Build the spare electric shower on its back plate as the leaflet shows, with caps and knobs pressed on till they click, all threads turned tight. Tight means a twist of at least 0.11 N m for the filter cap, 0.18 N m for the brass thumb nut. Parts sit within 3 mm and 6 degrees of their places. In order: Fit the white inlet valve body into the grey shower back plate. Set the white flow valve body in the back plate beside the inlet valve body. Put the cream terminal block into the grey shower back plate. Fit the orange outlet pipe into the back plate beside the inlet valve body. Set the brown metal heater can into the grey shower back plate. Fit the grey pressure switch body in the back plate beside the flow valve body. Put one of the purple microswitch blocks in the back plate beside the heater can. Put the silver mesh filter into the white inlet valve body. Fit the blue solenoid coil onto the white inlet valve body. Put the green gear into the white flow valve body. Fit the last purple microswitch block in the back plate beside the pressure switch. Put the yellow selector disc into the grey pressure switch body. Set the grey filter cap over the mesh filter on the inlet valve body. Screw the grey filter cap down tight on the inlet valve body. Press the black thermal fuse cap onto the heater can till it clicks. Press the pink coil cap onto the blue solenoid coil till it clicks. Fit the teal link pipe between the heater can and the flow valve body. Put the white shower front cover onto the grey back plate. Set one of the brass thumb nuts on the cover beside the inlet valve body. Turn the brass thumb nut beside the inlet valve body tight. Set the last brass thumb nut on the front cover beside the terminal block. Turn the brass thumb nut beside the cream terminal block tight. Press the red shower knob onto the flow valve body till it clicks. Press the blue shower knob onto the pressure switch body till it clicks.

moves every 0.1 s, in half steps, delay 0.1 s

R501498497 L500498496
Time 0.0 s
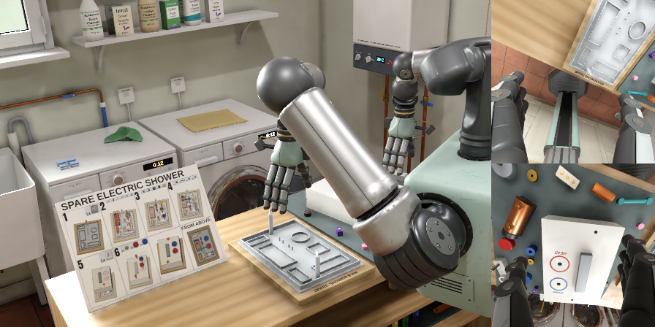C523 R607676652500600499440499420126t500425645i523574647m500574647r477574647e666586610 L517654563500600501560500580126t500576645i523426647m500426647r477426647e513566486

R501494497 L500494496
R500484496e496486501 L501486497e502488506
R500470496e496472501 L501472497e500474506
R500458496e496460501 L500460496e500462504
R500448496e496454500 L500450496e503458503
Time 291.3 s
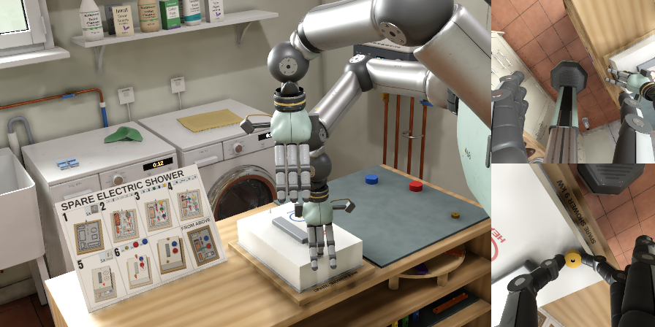C523 R533699569500600499498499400018t500481644i523589640m500517646r477584643e572598625 L515618506500600500504500600126t500576645i523426647m500426647r477426647e554530440

R502500499500614500500
R502498499500612500500e493502494
R502498499502612499500
R501498497502612499500t500508497m500486495r500504498
R501500497500614500500t500503499m500495498r500501499
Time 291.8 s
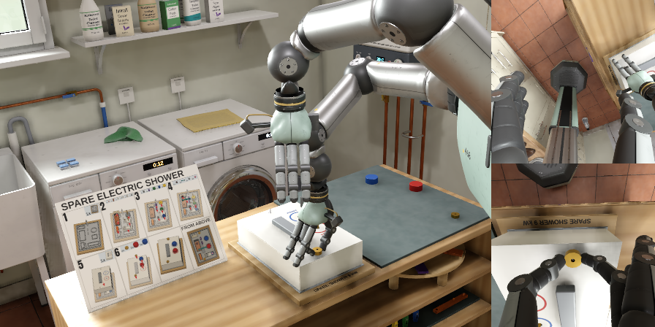C523 R533699569500600500412500452018t500481644i523589640m500517646r477584643e572600625 L515618506500600500504500600126t500576645i523426647m500426647r477426647e554530440

R504500499500604500500t500499500m500501500r500499500
R504498499500566500500r500499501
Rt500499500r500497502
Rt500499500m500501500
Rt500496500i500503498m500504500r500503499
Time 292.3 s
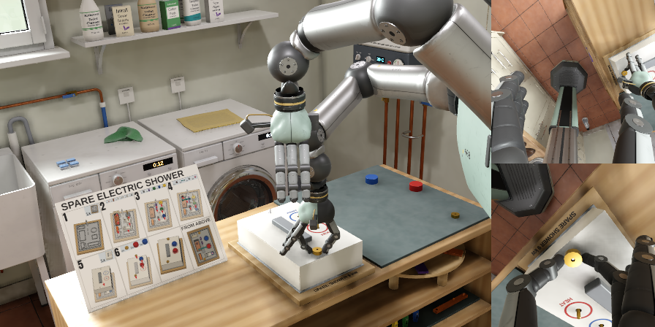C523 R533699569501600500401501512022t500479644i523589640m500519646r477583643e572602625 L515618507500600500504500600126t500576645i523426647m500426647r477426647e554530440

R503498497500500500500t500495500m500505500r500505497
Rt500496500i500504497r500506496
R501498497500492500500t500498500i500506495r500510493
R501498497500452500500i500505496r500508494e495492498
R503496497500410500500r500513490
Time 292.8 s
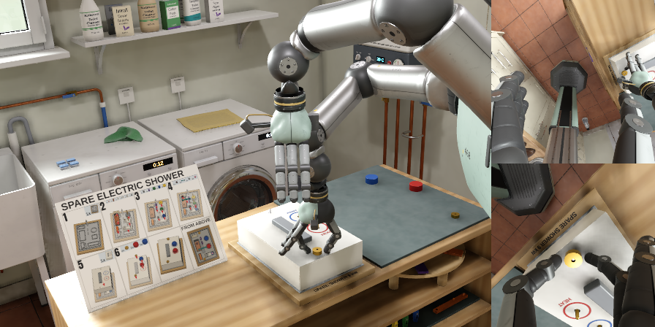C523 R533699569501600500400501505031t500475644i523591638m500524646r477588640e572602625 L515618507500600500504500600126t500576645i523426647m500426647r477426647e554530440

R503496497500390500500i500511491
R502498499500384500500r500509493e498490501
R502498499500384500500r500505496
R502498499500386500500i500506495r500504497
R502498499500386500500r500504497
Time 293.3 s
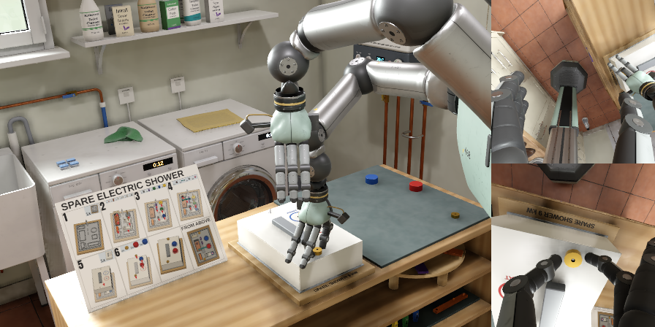C523 R533699569501600499445500417032t500475644i523600632m500524646r477597634e572600625 L515618506500600500504500600126t500576645i523426647m500426647r477426647e554530440

R502498499500386500500e495490498
R501498497500386500500i500501499r500504496
R501498497500384500500
R503498497500386500500r500504496e495490498
R504498499500388500500r500503498
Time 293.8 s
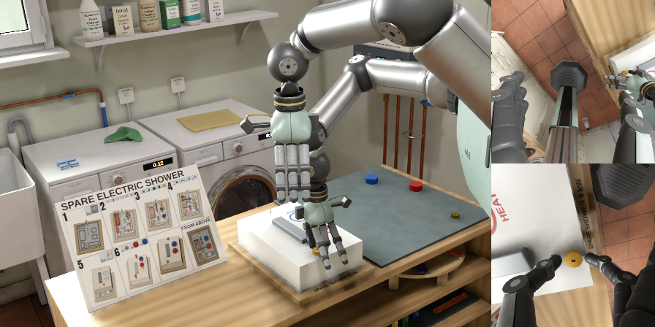C523 R533699569501600499547499412032t500475644i523603629m500524646r477599633e571598625 L515618506500600500504500600126t500576645i523426647m500426647r477426647e554530440

R502496499501386502500
R501498497501384502500r500504496e494492496
R501498497500388500500r500502498
R501498497500386500500
R501498497500386500500e494490496
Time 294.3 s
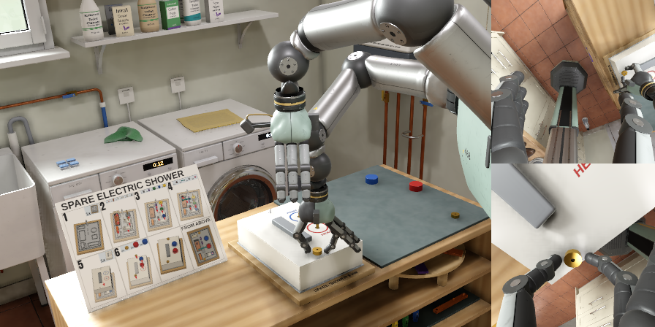C523 R533699569501600499600499499032t500475644i523603629m500524646r477602629e570595624 L515618507500600500504500600126t500576645i523426647m500426647r477426647e554530440

R504498499500394500500t500501500m500499500
R501498497500432500500t500504500m500495500
hold
Rt500504500m500495500
R504498499501500502500t500504500m500496500
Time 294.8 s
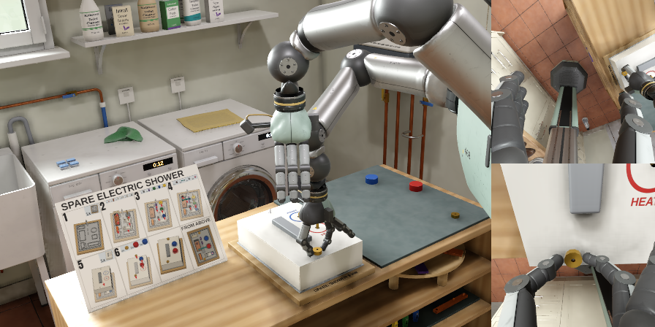C523 R533699569501600499582500557025t500478644i523603629m500520646r477602629e569594624 L515618506500600500504500600126t500576645i523426647m500426647r477426647e554530440

Rt500502500i500499501m500495499r500499501
R504498499500500500500t500506498i500496503m500489496r500495504
Rt500511496i500494505m500483493r500494505
R501498497t500512496i500494505m500483493r500494505
R501498497500506500500t500513495i500494505m500483493r500494505
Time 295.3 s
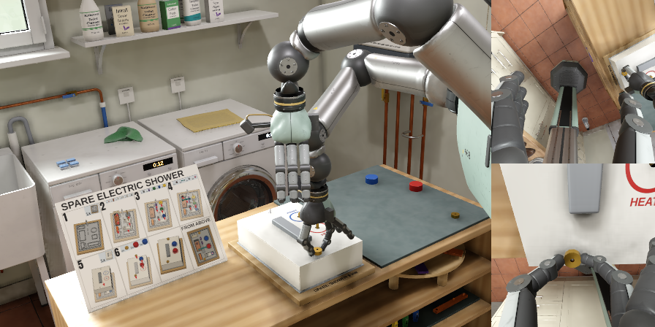C523 R533699570501600499582500557020t500479644i523599632m500517646r477599632e570594624 L515618507500600500504500600126t500576645i523426647m500426647r477426647e554530440

R501498497500518500500t500512496i500494505r500494505
R501498497500554500500i500493505r500493505
R501498497500592500500i500493505r500493504e497506497
R501498497500608500500
R501498497500614500500i500496502r500495503
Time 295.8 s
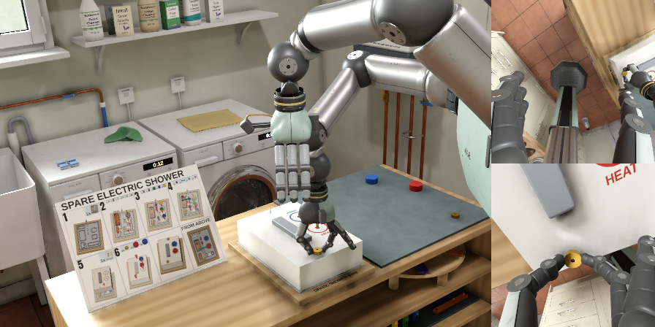C523 R533699569501600499599499512019t500480644i523590640m500517646r477588640e570595624 L515618506500600500504500600126t500576645i523426647m500426647r477426647e554530440

R502498499500614500500i500498501m500482493r500493504e499508498
R502498499500614500500
R501498497500614500500i500496502
R501498497502612499500
R501498497500612500500r500498501e497504497
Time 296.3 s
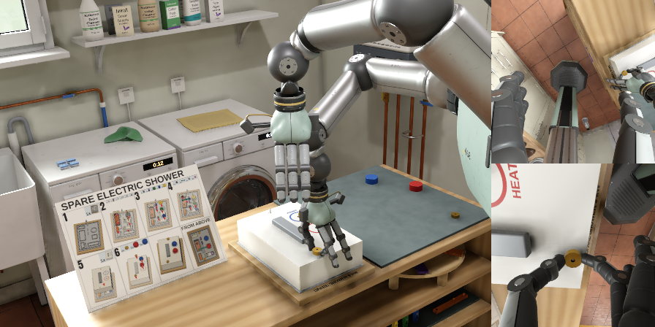C523 R533699569500600499558499419019t500481644i523585642m500517646r477581644e571597625 L515618506500600500504500600126t500576645i523426647m500426647r477426647e554530440

R501498497500612500500i500497502
R504498499500612500500
R504500499500612500500
R501498497500614500500i500500499r500499500e500506500
R503498497500612500500
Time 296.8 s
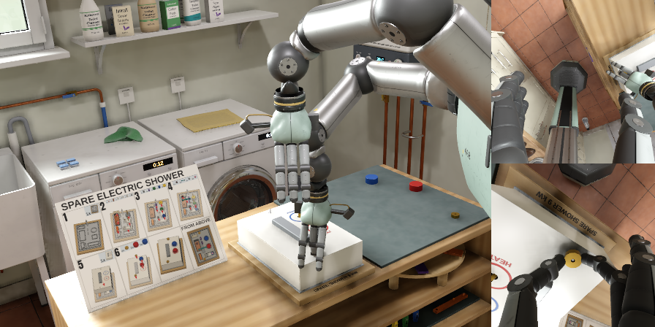C523 R533699569500600499458499409019t500481644i523582644m500517646r477580645e572600625 L515618506500600500504500600126t500576645i523426647m500426647r477426647e554530440

R503498497500614500500
R503498497500614500500t500509497i500499501m500487495r500499500
R503498497500612500500t500503499i500499501m500495499r500500501e497504497
R503498497500606500500t500499500i500499501m500501500r500501500
R503498497500568500500
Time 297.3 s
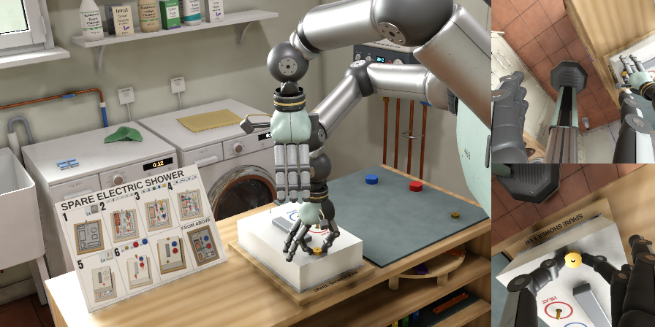C523 R533699569500600499400500492020t500480644i523581644m500518646r477579645e572601625 L515618507500600500504500600126t500576645i523426647m500426647r477426647e554530440

Rt500499500
Rt500499500m500500499
Rt500497500m500502500
Rt500495500m500503500
Rt500496500m500503500
R501498497500492500500t500498500i500505497r500505497
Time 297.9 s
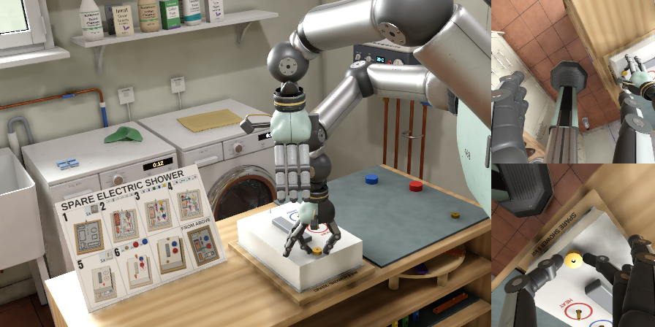C523 R533699569500600499401500511028t500476644i523581644m500521646r477579645e572602625 L515618506500600500504500600126t500576645i523426647m500426647r477426647e554530440

R502498499500454500500i500513492m500502500r500513493
R502496499502410499500i500516489r500514492
R502496499502390499500t500499500i500513491r500513491e492488496
R501498497500386500500i500510492
R501498497500386500500i500507495r500504496
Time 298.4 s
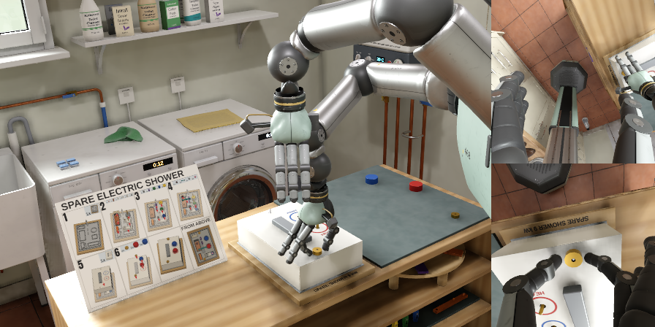C523 R533699569501600500415500448031t500475644i523596634m500524646r477594636e572601625 L515618507500600500504500600126t500576645i523426647m500426647r477426647e554530440

R502498499500386500500i500505496r500505496
R502498499500384500500e495488498
R502498499500386500500
R501498497501386502500i500502498
R501498497501388502500r500504497
